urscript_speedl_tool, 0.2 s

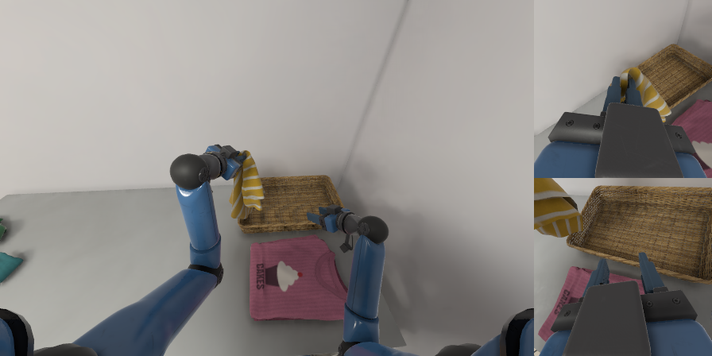R 190 564 420, -45 59 68, 86 7 50, 52. L -92 339 477, 32 43 84, 77 40 -50, 13. Base. Head 0 42. Camera 1601, 0 67 74, 100 0 0

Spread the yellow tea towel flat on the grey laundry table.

speedl(in_tool([-0.007, -0.005, -0.009, 0.04, 0.03, -0.02]), a=5) # right
rq_move(115) # right
speedl(in_tool([0.007, -0.009, -0.011, -0.01, 0.02, -0.06]), a=5) # left
rq_move(237) # left
set_base([0.000, 0.000, 0.00])
set_head([0.00, 0.00])
